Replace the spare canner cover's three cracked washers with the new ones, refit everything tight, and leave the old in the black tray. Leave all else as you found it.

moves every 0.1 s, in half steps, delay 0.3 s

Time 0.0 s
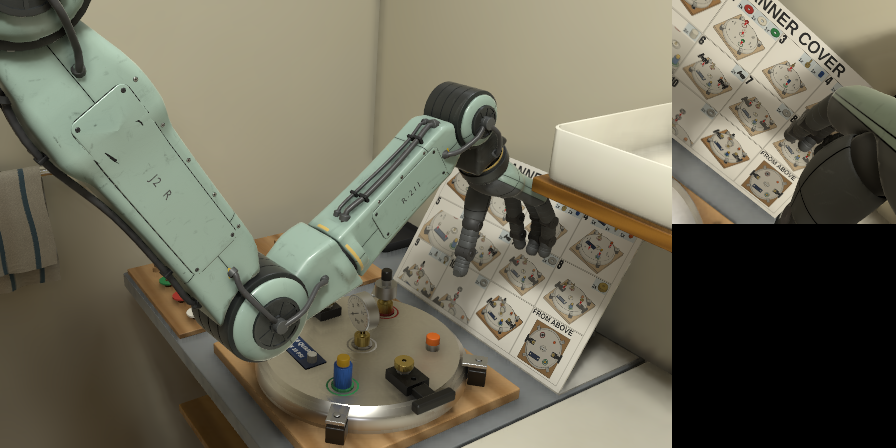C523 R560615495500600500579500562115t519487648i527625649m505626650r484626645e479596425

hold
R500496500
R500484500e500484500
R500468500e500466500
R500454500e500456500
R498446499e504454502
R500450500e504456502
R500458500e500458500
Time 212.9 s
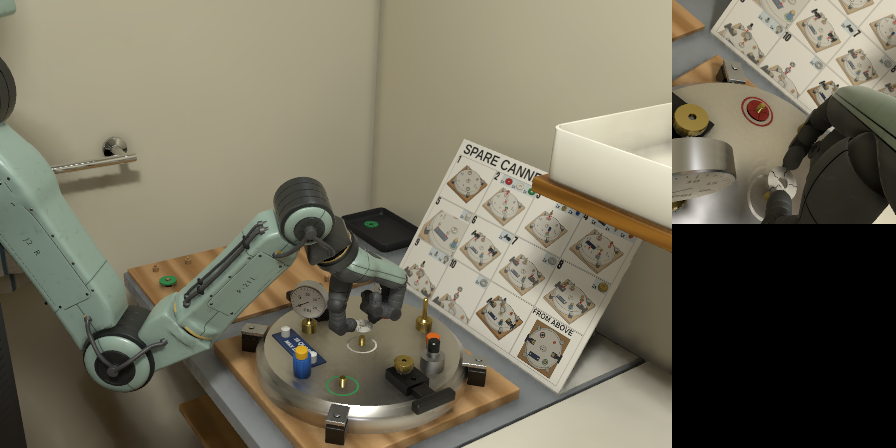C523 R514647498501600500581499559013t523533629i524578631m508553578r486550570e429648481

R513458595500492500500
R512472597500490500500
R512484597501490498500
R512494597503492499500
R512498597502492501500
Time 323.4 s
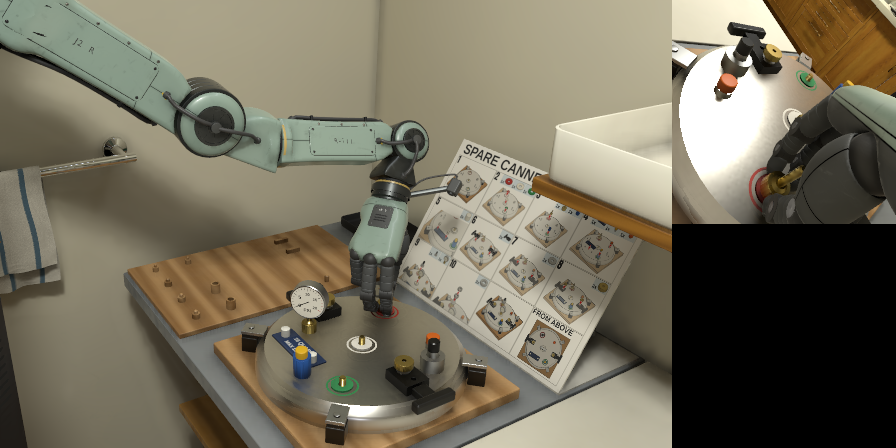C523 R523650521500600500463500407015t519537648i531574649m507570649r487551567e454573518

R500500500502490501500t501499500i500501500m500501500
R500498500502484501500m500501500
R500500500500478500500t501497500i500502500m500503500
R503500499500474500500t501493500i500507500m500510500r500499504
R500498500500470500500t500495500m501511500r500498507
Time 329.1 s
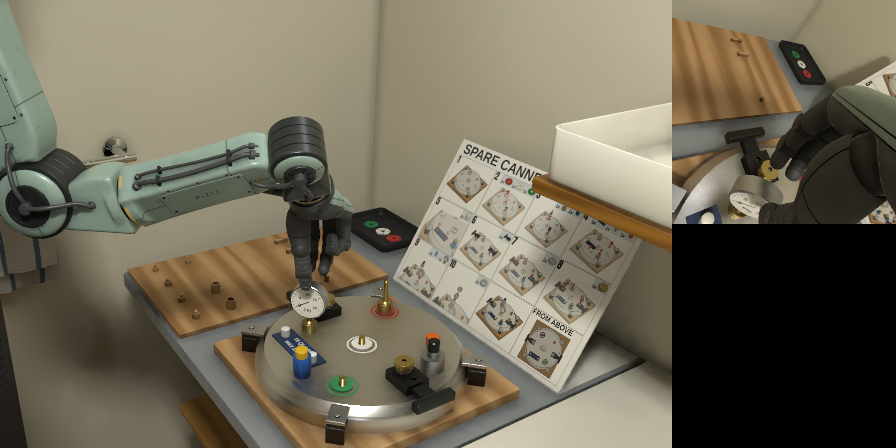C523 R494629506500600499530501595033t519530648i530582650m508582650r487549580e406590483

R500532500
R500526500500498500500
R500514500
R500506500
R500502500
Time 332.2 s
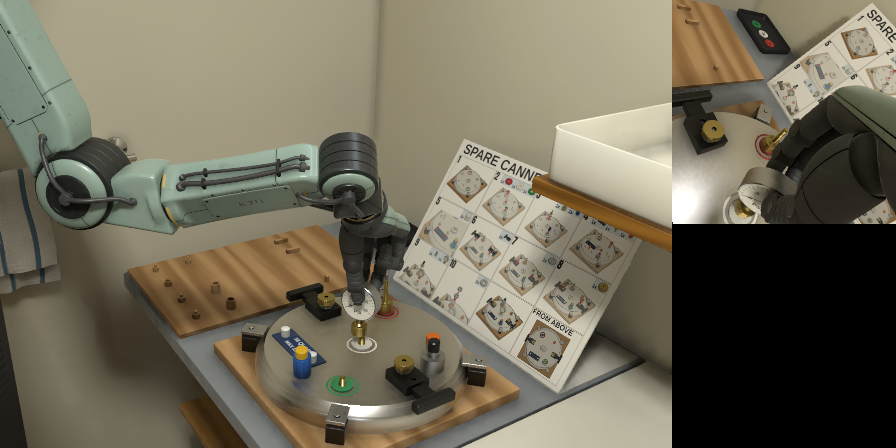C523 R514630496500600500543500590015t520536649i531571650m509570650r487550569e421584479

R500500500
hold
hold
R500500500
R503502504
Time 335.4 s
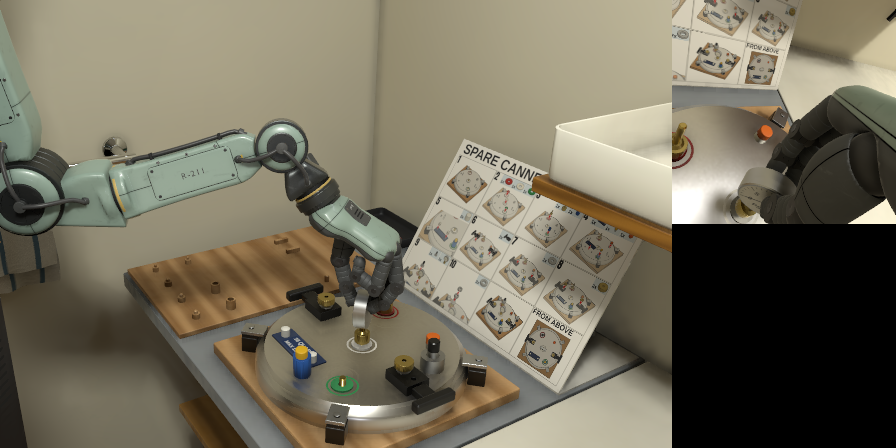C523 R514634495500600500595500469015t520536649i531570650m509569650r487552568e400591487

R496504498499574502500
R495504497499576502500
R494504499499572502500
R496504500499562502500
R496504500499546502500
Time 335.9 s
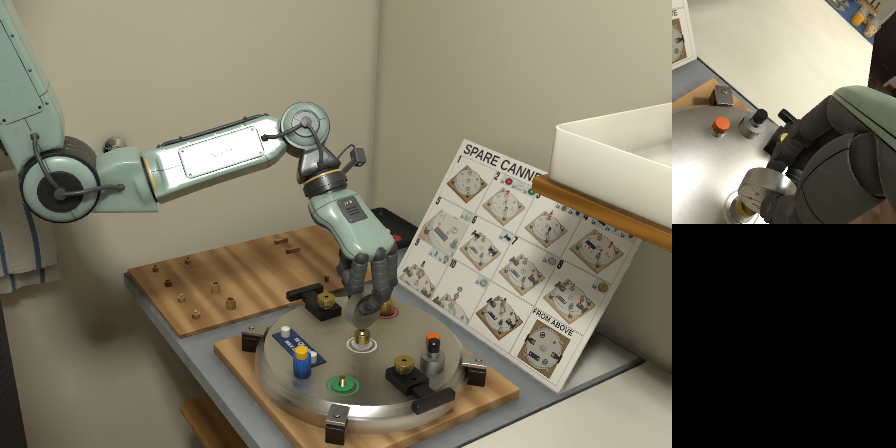C523 R513634495501600500557500418015t520536649i531570650m509569650r487552568e409589493

R496504500499530502500
R496502498499514502500
hold
R496504498500502500500
hold
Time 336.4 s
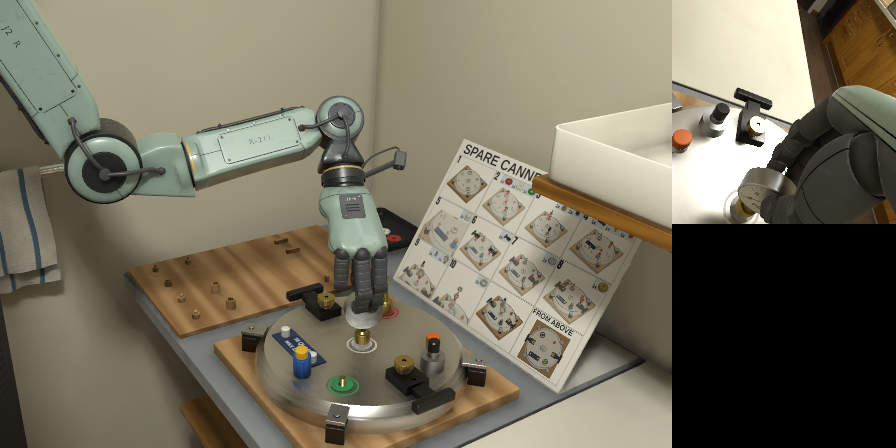C523 R513634495500600500517499401015t520536649i531570650m509569650r487552568e422584498

hold
R498502499t500512497i499497499m499493497
R500500500501498503500t500504499i500499500m500498499
R500496500t500499500i500501500m500501500
R500488500500494500500
R500478500499482497500i500501500m500501500
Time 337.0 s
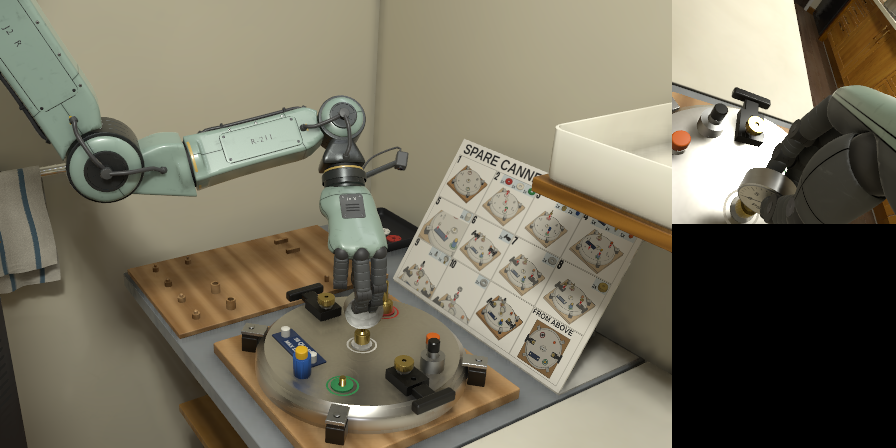C523 R513634495500600500516499401015t520536649i531570650m509569650r487552568e422583498

R500474500500466500500t500499500
R500482500500446500500t500497500i500503500m500503500
R500492500500432500500t500494500i500507500m500508500r500499503
R498498499500424500500i500509500m500511500r500499506
R501498498501424498500t500498500r500499506
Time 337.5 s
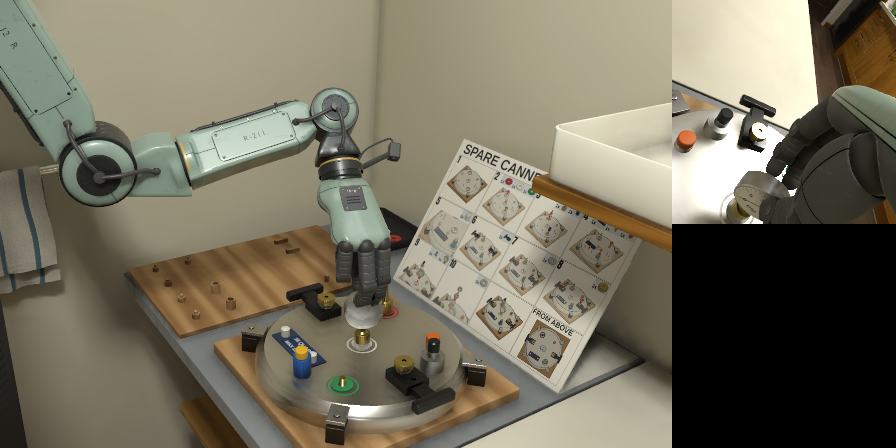C523 R513630495500600500530500405019t520533649i531573650m509571651r487552568e419585497

R500500500501428498500t500501500r500499506
R502500501501432498500r500498505
R502500501501434498500m499500499r500498504
R503500499501438498500r500499503
R503500499503438499500
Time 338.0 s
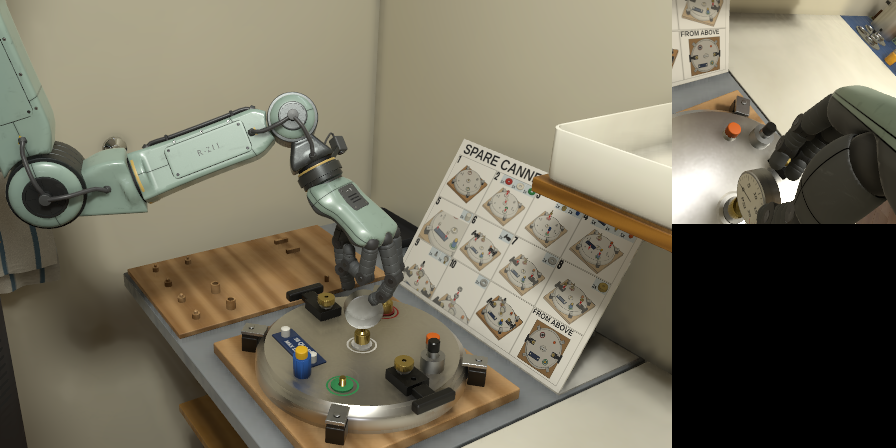C523 R513629495499600499584500445034t520529649i531582650m509582651r487550575e404590490

R500500500502438501500
R500500500500438500500
R502500501501438498500
R501500503502438501500
R501500503502436501500
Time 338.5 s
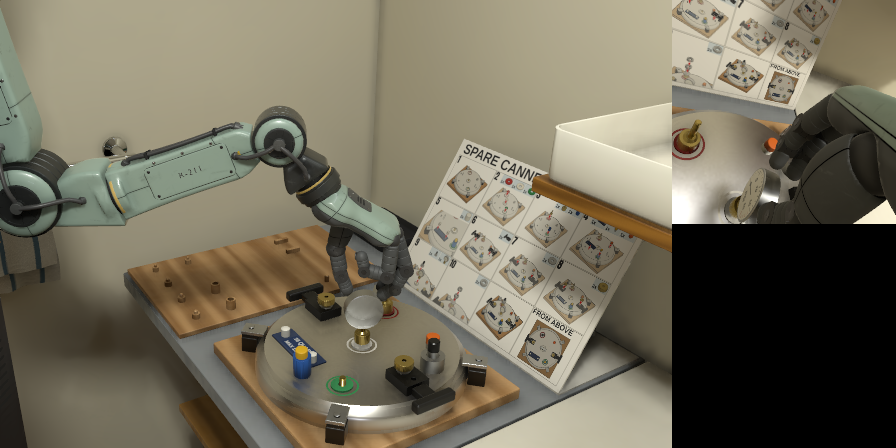C523 R514629495500600499600500503034t520529649i531582650m508582650r487549580e400591486

R502500501500432500500
R502500501500428500500
R502500501502424501500
R500500500501420503500
R499500502499418502500
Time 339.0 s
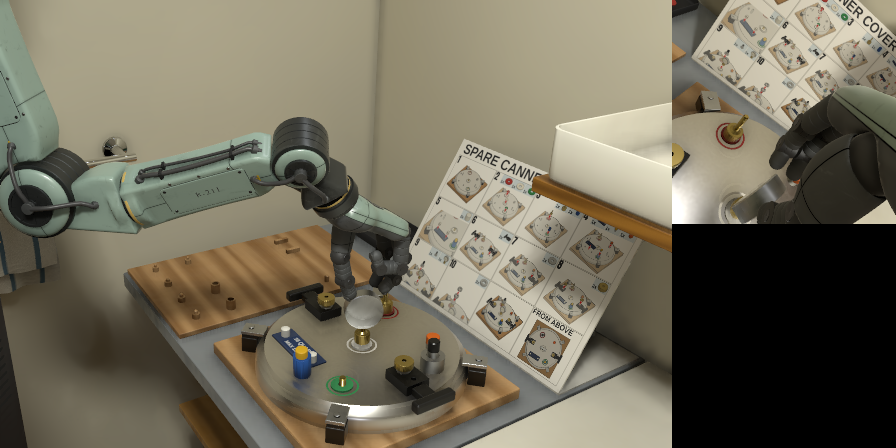C523 R514629496501600500584500555034t520529649i531582650m508582650r487549580e409589482

R501502503499418502500
R501506503501420503500
R499514502501434503500
R499522502499452502500
R497522501499468502500
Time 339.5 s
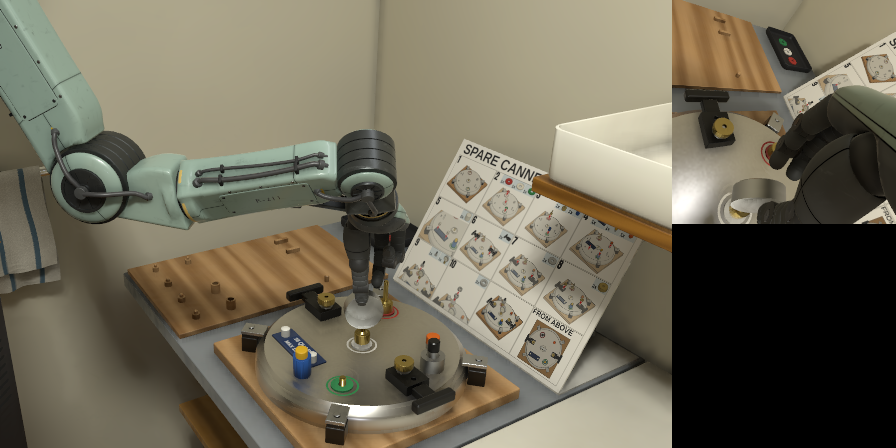C523 R514629496501600500517500599034t520529649i531582650m508582650r487549580e429581478

R497516501499482502500
R498508499500492500500
hold
hold
Rt499502499i500499500
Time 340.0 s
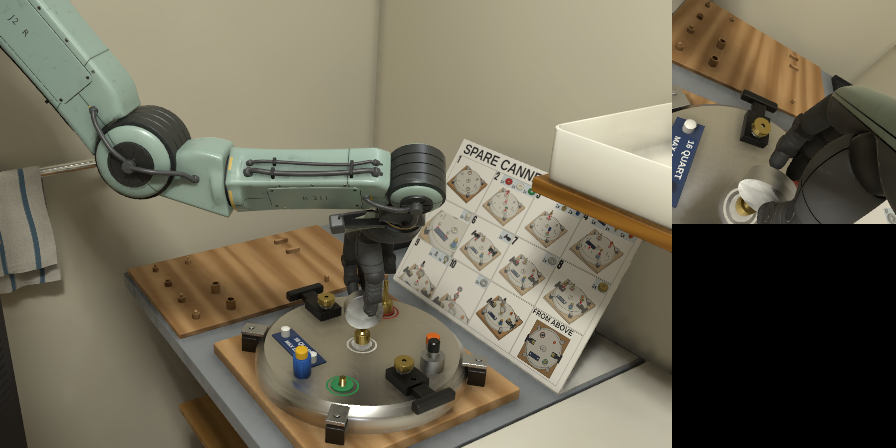C523 R514634497500600500475500597034t520529649i531582650m508582650r487549580e442573478

R499500502500502500500t499506499i500496500m500497500
Rt500506500i500495500m500496500
R500500500t500504500i500494500m500496500
R500500500500502500500t500504500i500494500m500496500
R500500500t500499500i500494500m500496500
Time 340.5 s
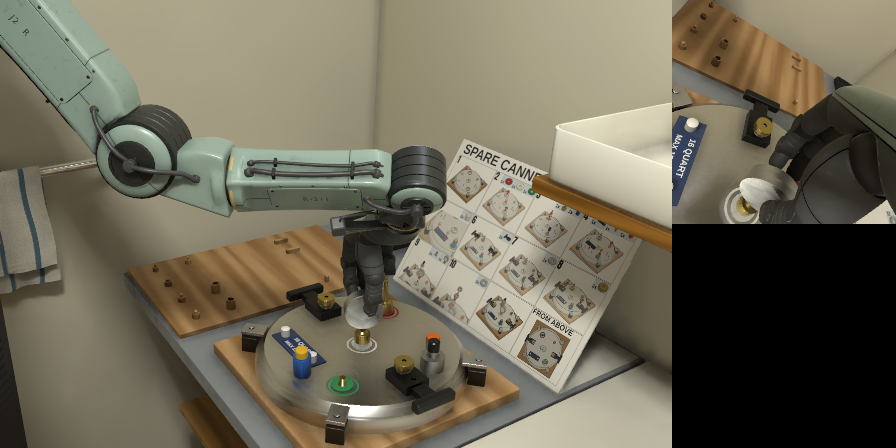C523 R514634497500600501474499597030t519532649i531580650m508582650r487549580e442573478

R500500500500502500500i500494500m500496500
R500500500500506500500i500499500m500496501
R500500500500510500500m500496500
R499500497500520500500m500495500
R499500497500534500500m500494500
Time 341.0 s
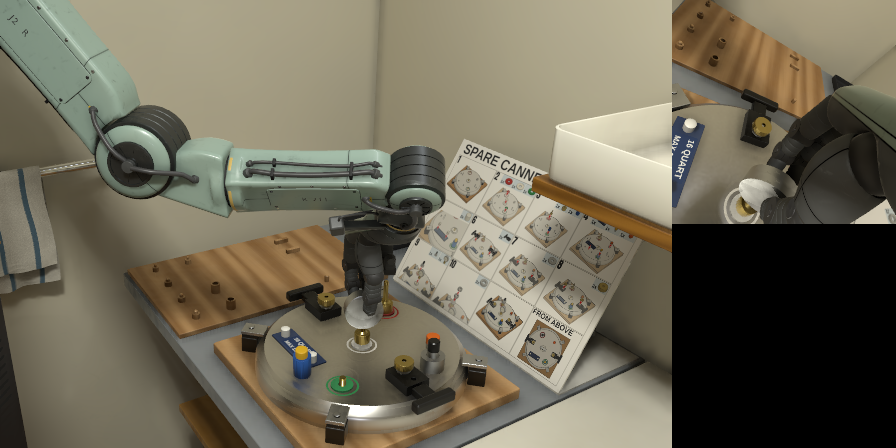C523 R514634497500600501476499597020t519534649i531573651m508574650r487549580e441573478

R501500498498550499500t500504499i499496499m500498499
R501502498498562499500t501510498i499494498m500496497r500500498
R499502497500574500500t501515496i499492497m500494496r500500496
R498500495500582500500t502515496i499492497m500492496
R497500496501582498500r500500496
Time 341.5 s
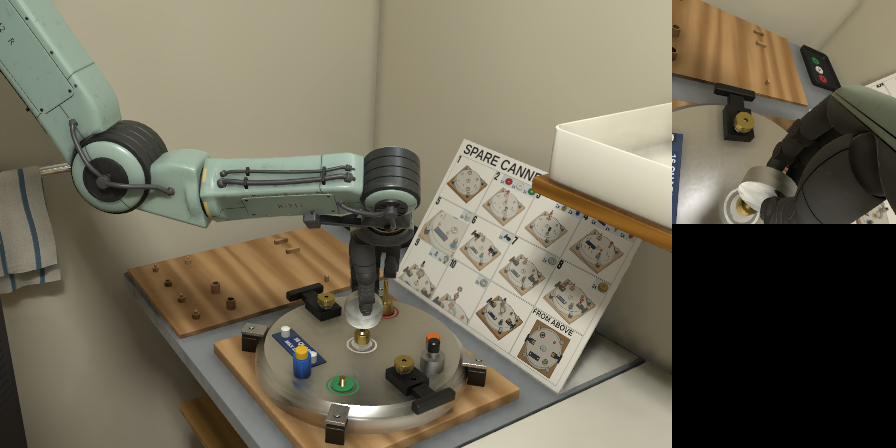C523 R514634497500600500508500600017t519535649i531572650m508571651r487549580e434578478

R497500496501578498500r500500497
R497500496498574499500r500500497
R496500498498568499500r500501497
R496500498500564500500
R496500498500562500500r500501497
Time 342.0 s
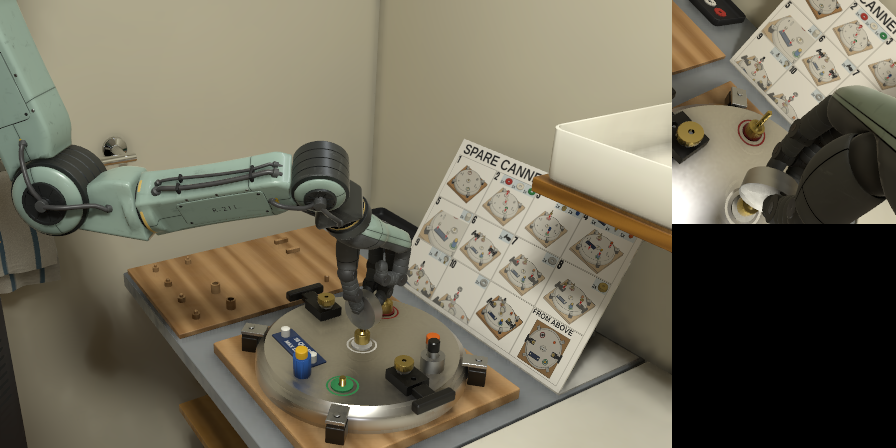C523 R514634496500600501573500568015t519537648i531571650m509572650r487549574e413588481

R496500500498560499500
R496500500498560499500r500501497
R496500500498558499500
R496500500498558499500
R496500500500558500500
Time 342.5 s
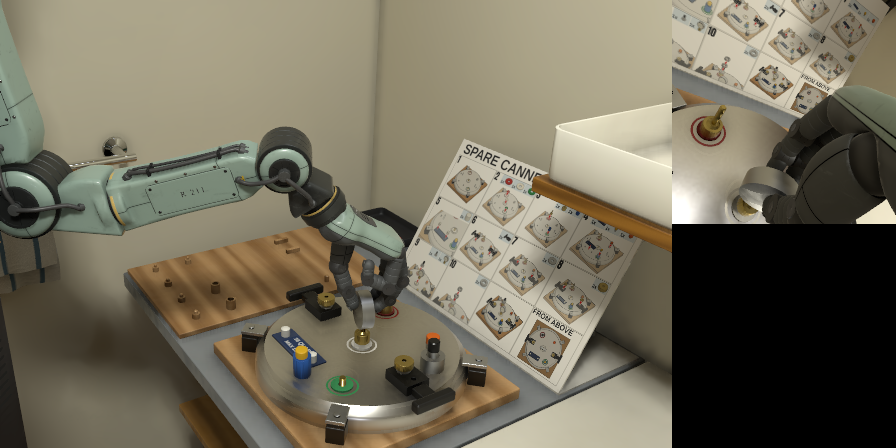C523 R514634496500600500598500520015t519537648i531571650m509572650r487550570e401591485

R496500500499560502500
R495500502499562502500
R495500502499564502500
R495500502499568502500
R496500503499572502500
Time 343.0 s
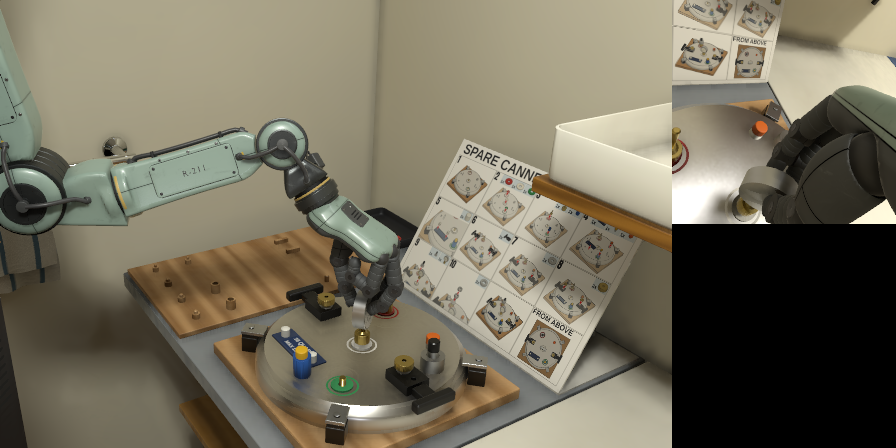C523 R514634495500600500591500459015t519537648i531571650m509572650r487551568e400591488

R496500503499574502500
R495500504499572502500t503513497r499501500
R495500504499564502500
R498500504499548502500
R498500504499532502500
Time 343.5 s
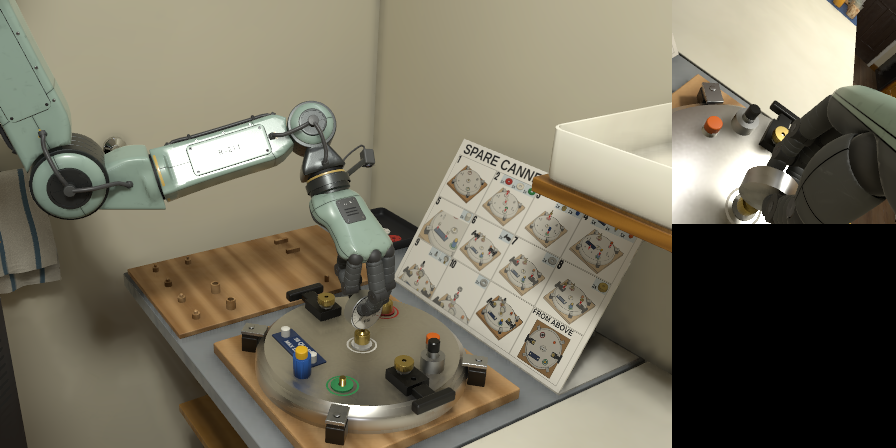C523 R513635495501600501553500415015t519537648i531571650m509572650r487551568e411588494

R498500504499516502500
hold
hold
R499498502t501508498i499495499m499495498
R500496500t500501500i500499500m500499500
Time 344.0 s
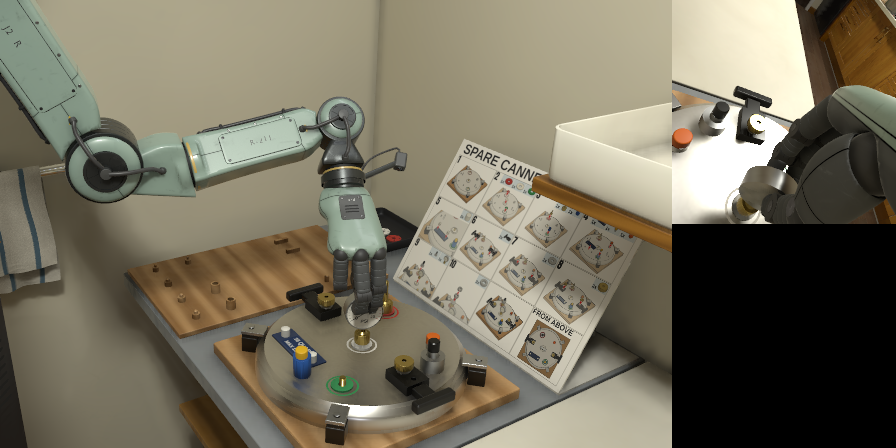C523 R513635496501600500516500401015t520537648i531571650m509572650r486552568e422583498

R500492500499498502500t500499500i500501500m500501500
R500484500500494500500
R500478500500482500500t500500499i500501499m500501499
R500476500500466500500t500499500m500501500
R500482500500446500500t500496500i500504500m500504500
R500492500500430500500t500493500i500509500m500509500r500498505
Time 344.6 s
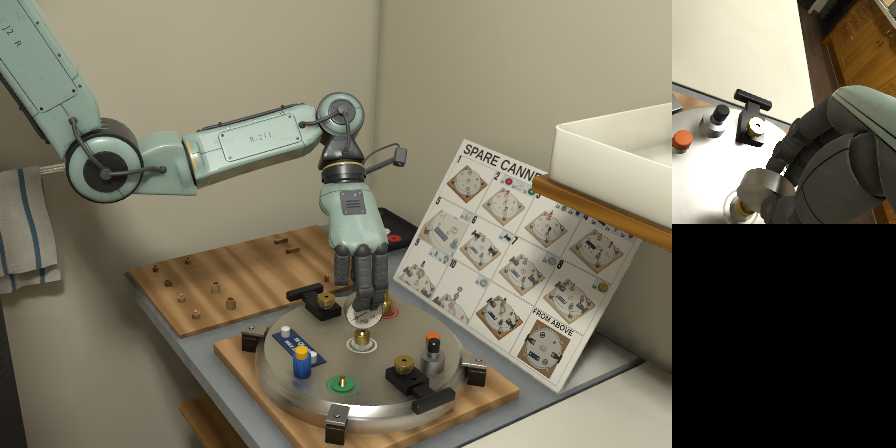C523 R513632496500600500520500402019t520536649i531573650m509573650r486552568e422583498

R499498497500424500500t500495500r501497508
R499500497500424500500t500498500r501497508
R501500498501428498500i499501500m499501500r500499506
R503500499501434498500r500500504
R502500501501436498500
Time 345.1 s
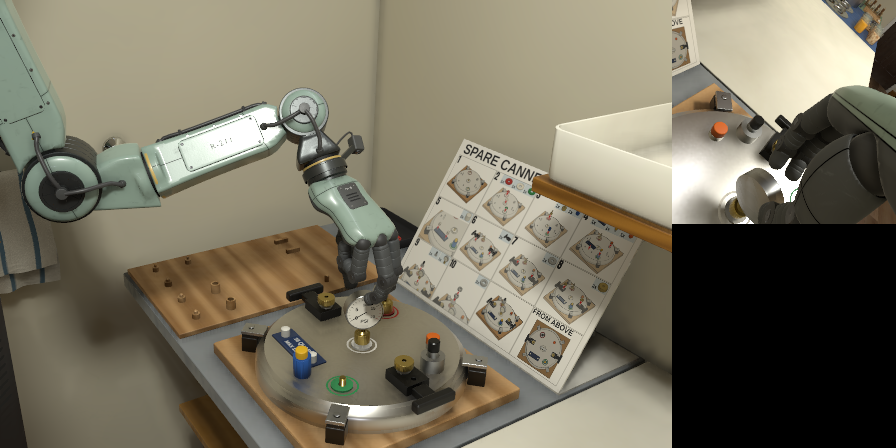C523 R513629495499600500571500429033t520530648i531582650m509582650r486549574e409588493

R500502500501438498500
R500500500501440498500
R500500500502440501500
R503500499502440501500
R503500499500438500500
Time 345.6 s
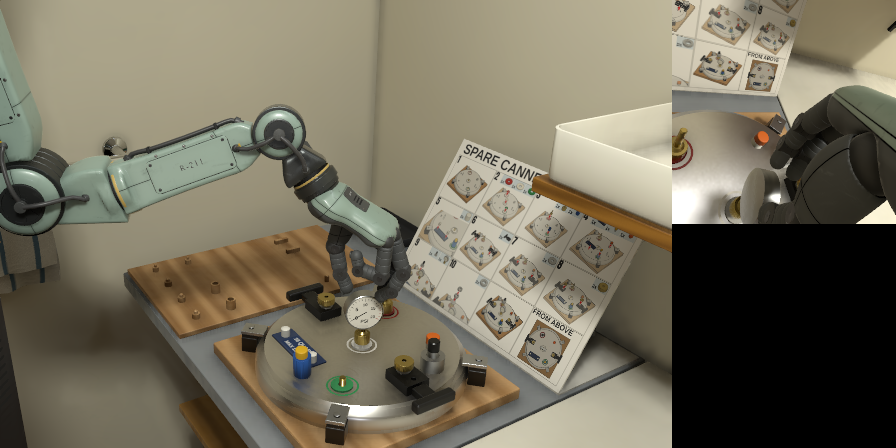C523 R513629495500600499599500484034t520530648i530582650m508582650r487548579e400591487

R502502501500438500500
R501502503502436501500
R502500501502434501500
R502500501500430500500
R500500500500426500500
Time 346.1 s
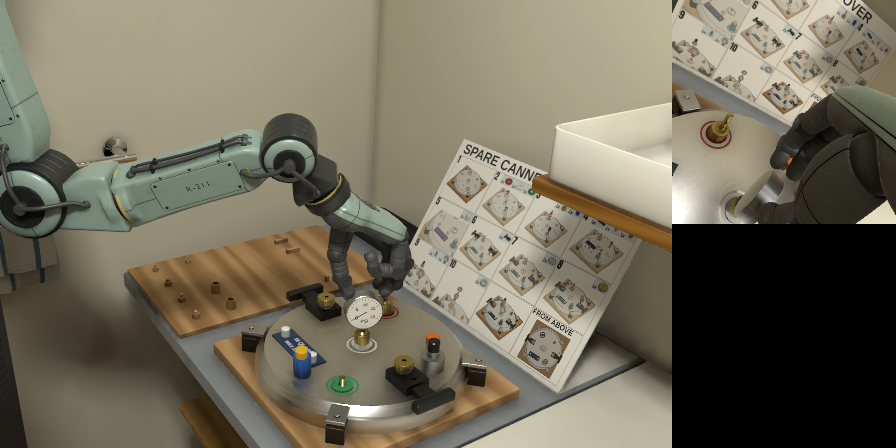C523 R514629496500600499591500542034t520530648i530582650m508582650r487548579e403590484

R500500500501422503500
R501500503501418503500
R501502503499418502500
R499504502499418502500
R499512502501430503500
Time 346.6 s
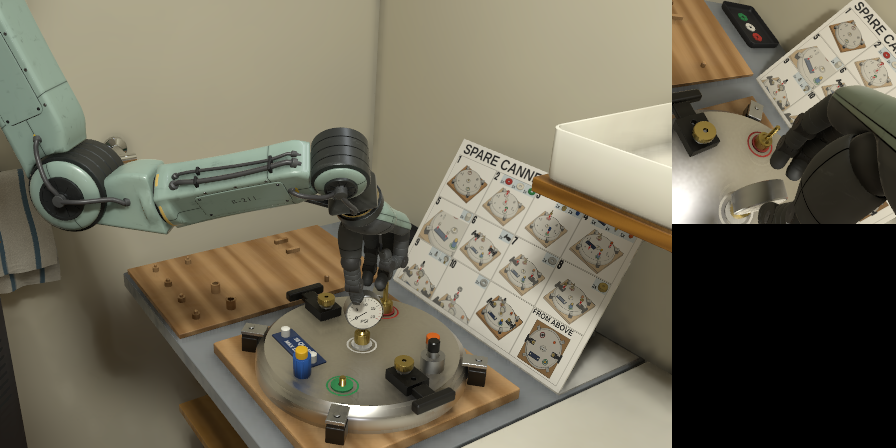C523 R514629496501600500542500591033t520530648i530582650m508582650r487548579e419585479

R499520502501448503500
R497522501499466502500
R497518501498480499500
R499510502500490500500
hold
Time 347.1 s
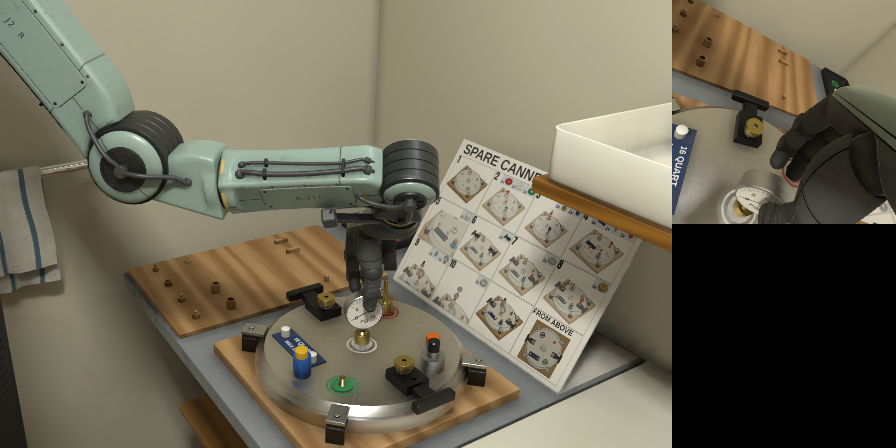C523 R514633497500600501480499598033t520530648i530582650m508582650r487548579e439575478

hold
hold
Rt500503500i500498500m500497500
R498500499498502499500t500504500i500496500m500495500
Rt500504500
R500500500500502500500t500504500i500496500m500495500
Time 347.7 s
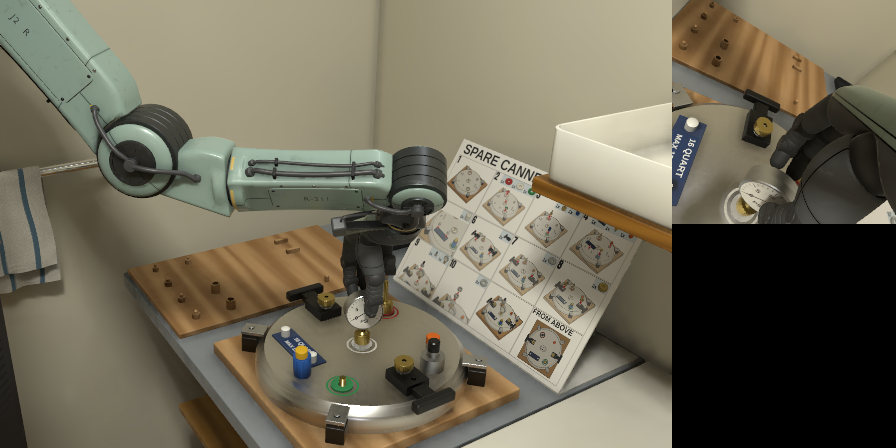C523 R514634497500600501474499597033t520530648i530582650m508582650r487548579e442573478

Rt500503500i500496500m500495500
R500500500500504500500t500503500i500496500m500495500
R500500500500506500500t500504500i500496500m500495500
R500500500500510500500t499499500i500496500m500495500
R500500500500520500500i500496500m500500499
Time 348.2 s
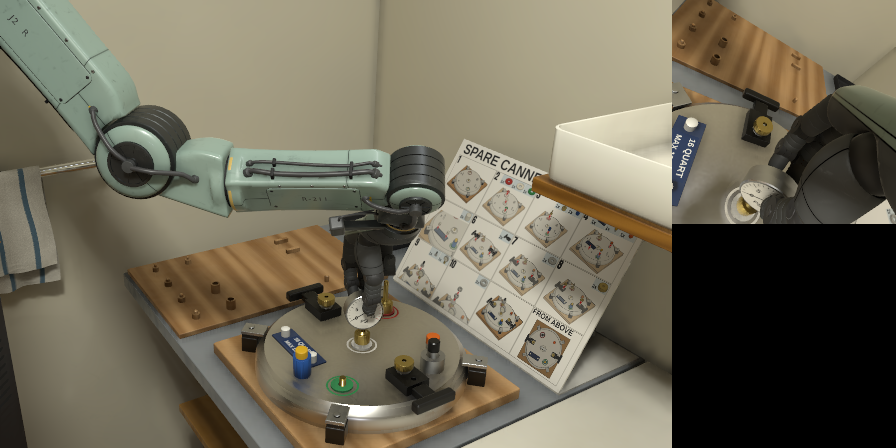C523 R514635497500600500475500597021t520535648i530577650m508575650r487548579e441573478

R501500498500532500500t500504499i500500499m500498499
R499500497500550500500t501511498i500498499m500495498r500500498
R499500497500564500500t502516496i499495498m500492497r500500496
R499500497500574500500i499494498m499491496
R499500497501580498500t501514496i499494498m499490496r500500497
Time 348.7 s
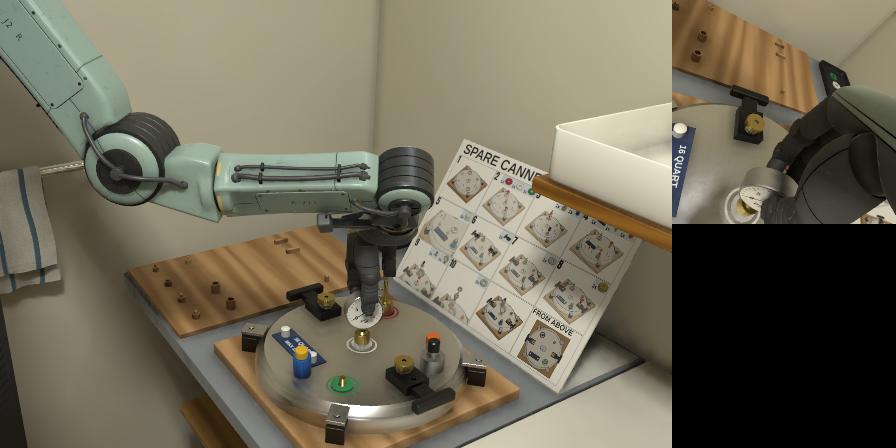C523 R514635497500600500491500600018t519535649i531572650m508573650r487548579e437576478

R499500497499580497500r500500497
R499500497498576499500t501514496r500500497
R497500496500574500500r500501497
R496500498500570500500r500501497
R496500498498566499500
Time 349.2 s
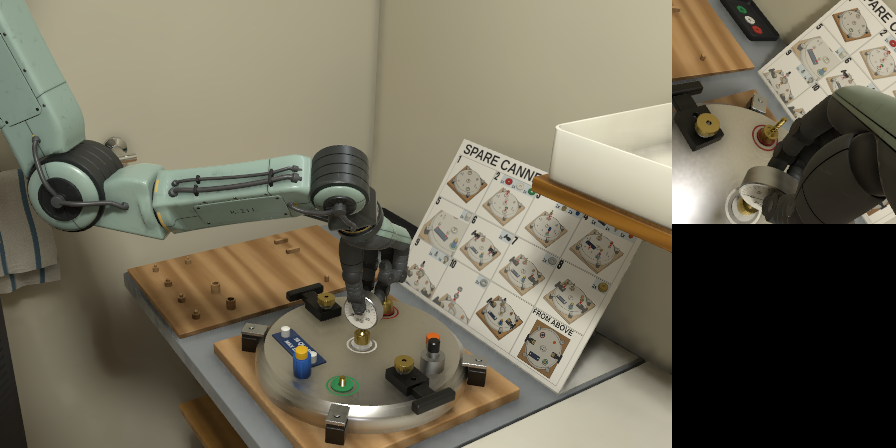C523 R514635496500600500557500582015t519538648i530572649m508572650r487549574e417586480

R496500498498562499500r500501497
R496500498498560499500
R496500498498558499500
R496500498498558499500r500502499
R496500498500558500500
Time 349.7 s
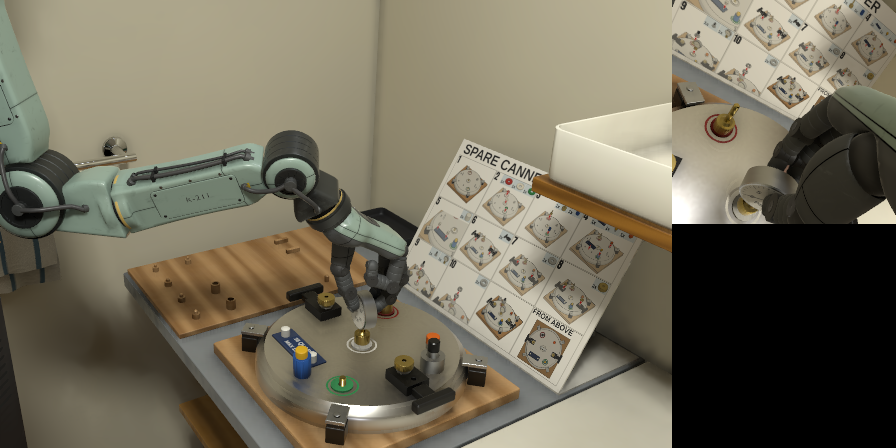C523 R514635496500600501595500530015t519538648i530572649m508572650r487550569e402591484

R497500501499558502500
R497500501499558502500
R496500500497560501500
R496500500497564501500
R497500501499568502500
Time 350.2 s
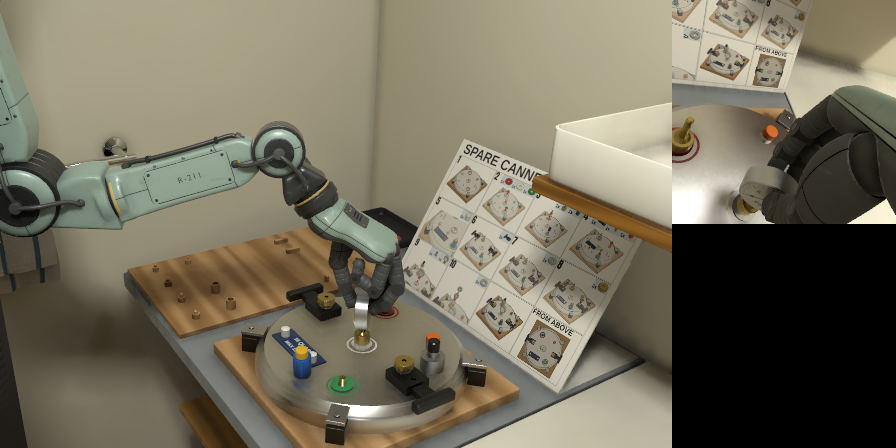C523 R514635495500600501597500475015t520538648i530572649m508572650r487552567e399591487

R497500501499572502500
R497500501500574500500
R497500501500570500500
R497500501499562502500
R497500501499548502500
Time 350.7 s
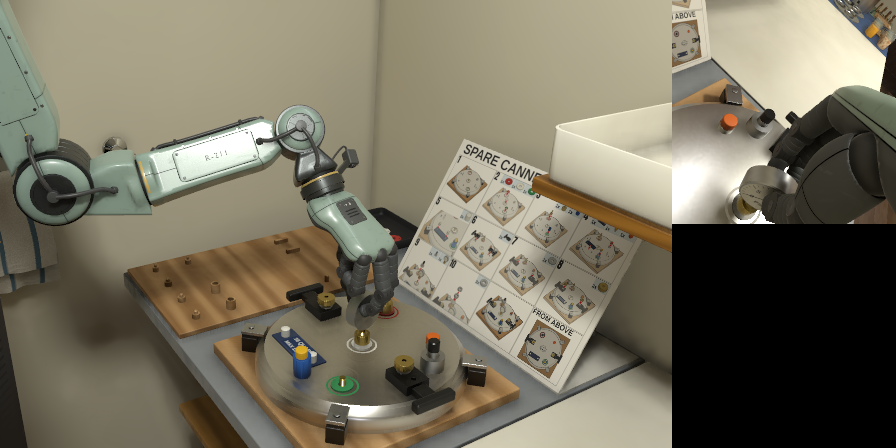C523 R513635495500600500564500423015t520538648i530572649m508572650r487552567e408589493

R497500501502532501500
R497500501502516501500
hold
hold
Rt499508498i500497499m500494498
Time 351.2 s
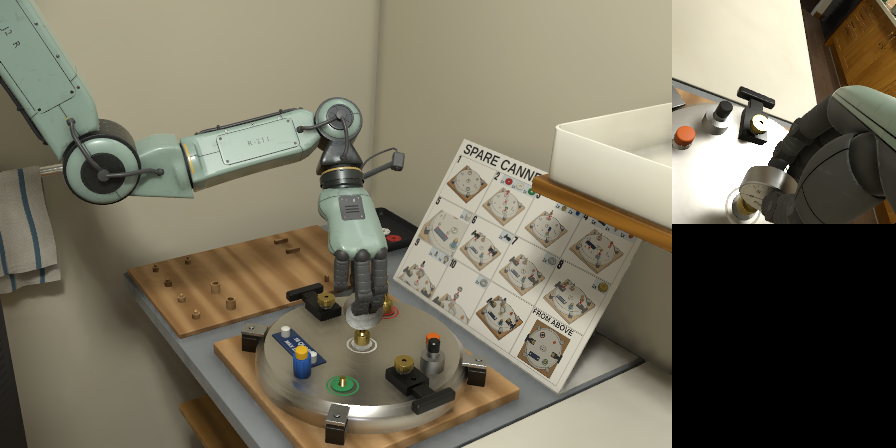C523 R513635496501600500517500401015t520538648i530572649m508572650r487552567e421584498

R500498500500498500500t500501500i500499500m500499500
R500492500500496500500t500499500i500501500m500501500
R500484500500492500500
R500476500500480500500t500500499i500501500m500501500
R500476500500466500500t500499500i500501500m500501500
R501484498500448500500t500496500i500504500m500504500
